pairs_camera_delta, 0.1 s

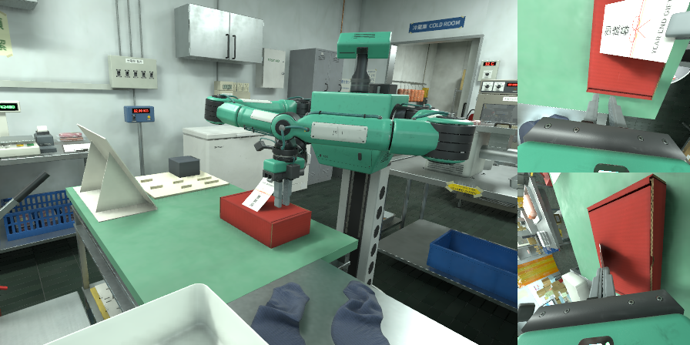R 42 23 977, -57 78 -27, 51 59 62, 0. L 65 81 854, -4 96 26, 79 -13 60, 19. Base. Camera 427, 4 -96 -26

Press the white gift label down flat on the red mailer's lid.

R: position x=+11 y=+25 z=+19 rotation rx=-3.6 ry=-1.2 rz=+4.0 grip=+1 | L: position x=-35 y=-5 z=+51 rotation rx=+0.1 ry=-1.1 rz=-0.3 | base forward=+0 left=+0 turn_left=+0.0
